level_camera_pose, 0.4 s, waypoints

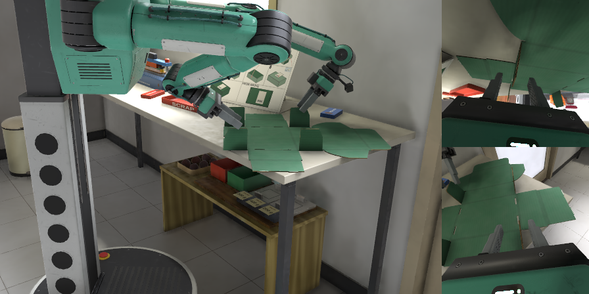R 49 392 1269, 81 58 1, 0 2 -100, 50. L 279 408 1489, -59 81 -1, -2 -2 -100, 50. Base. Camera 483, 0 35 94, 100 0 0
R512598567581558501500502400050 L570602622441581499498498400050 B500500500

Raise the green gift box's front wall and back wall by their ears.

R512610567582558500499501400010 L570610622441581499498498400010
